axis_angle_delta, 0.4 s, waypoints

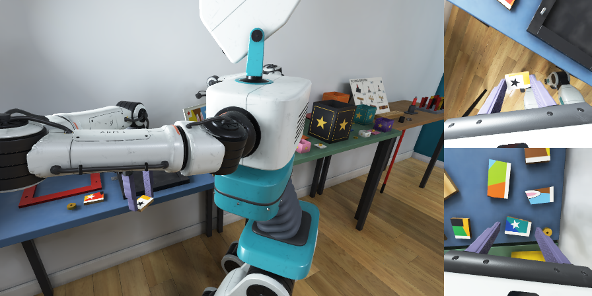R 448 -501 859, 0 0 -100, 66 -75 0, 88. L 320 198 887, 0 1 -100, 3 -100 -1, 57. Base. Camera -131 618 1323, 38 -82 -42, -90 -43 3

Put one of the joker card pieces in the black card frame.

right position: 0.0 0.0 0.1; rotation: -0.02 -0.54 0.84 0.2
left position: 3.4 -12.0 0.1; rotation: -0.02 -0.01 1.00 28.4; gripper: 5.2
base: 0.0 0.0 0.0
